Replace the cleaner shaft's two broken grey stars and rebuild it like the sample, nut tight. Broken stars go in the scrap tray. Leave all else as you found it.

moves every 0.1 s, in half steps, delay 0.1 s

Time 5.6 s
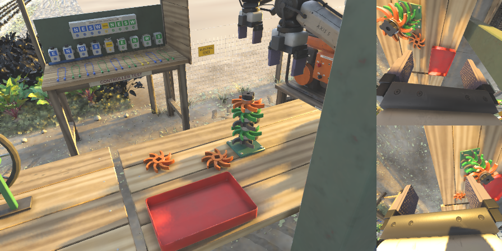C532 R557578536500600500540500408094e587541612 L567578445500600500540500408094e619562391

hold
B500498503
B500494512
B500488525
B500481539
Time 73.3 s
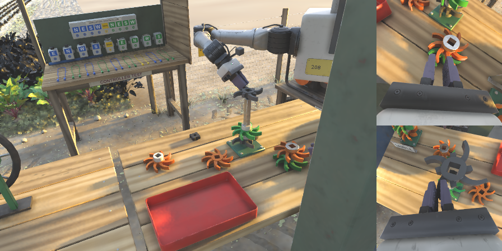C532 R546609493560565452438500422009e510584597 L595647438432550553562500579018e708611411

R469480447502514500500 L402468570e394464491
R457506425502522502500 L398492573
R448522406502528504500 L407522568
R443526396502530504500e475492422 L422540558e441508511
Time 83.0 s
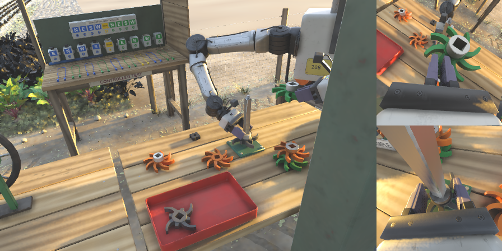C532 R550658481570542443437500423052e502593574 L584601444432550554562500579009e696582407

L544496466
L529498476
L513500488
hold
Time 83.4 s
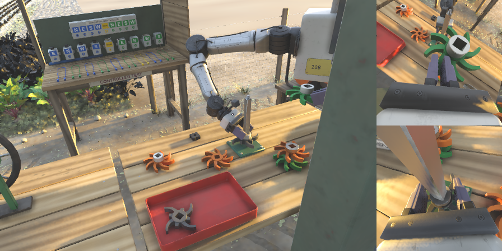C532 R550658481570542443437500423052e502593574 L591601439432550554562500579009e703584407

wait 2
R500500500500500500460
R500500500500500500460
R500500500500500500460
R500500500500500500460
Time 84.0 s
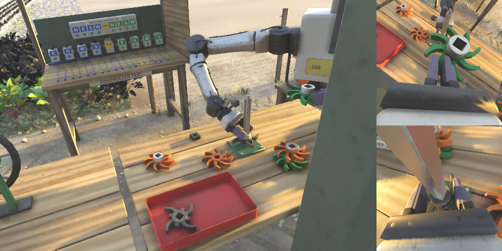C532 R550658481570542443437500423042e502593574 L591601439432550554562500579009e703584407

R500500500500500500460
R500500500500500500490
R500498500500500500490
R500486500500500500490
R500468500
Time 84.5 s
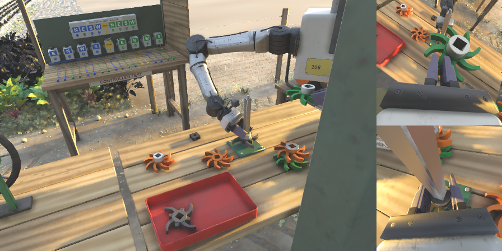C532 R550658481570542443437500423038e502593574 L591601439432550554562500579009e703584407

R498442500
R498420500
R500406500
R500400500
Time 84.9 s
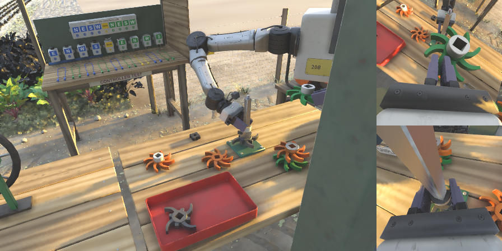C532 R550645481570543442436500423038e504589581 L591601439432550554562500579009e703584407

R500398500
R500400500
R500402500
R500402500
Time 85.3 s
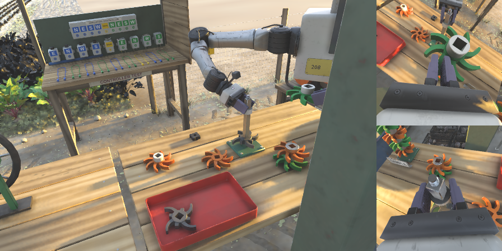C532 R550627481570543442436500423038e505587586 L591601439432550554562500579009e703584407

R498406500
R492414499500502500500
R469440498500508498500
R445466497500514498500
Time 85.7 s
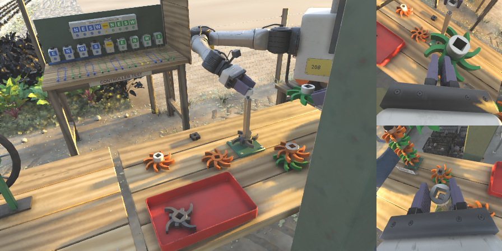C532 R549607481569543442436500423038e506585589 L591601439432550554562500579009e703584407

R415490498500520500500
R397508498500526500500
R395536497498528500500
R407564497500524500500
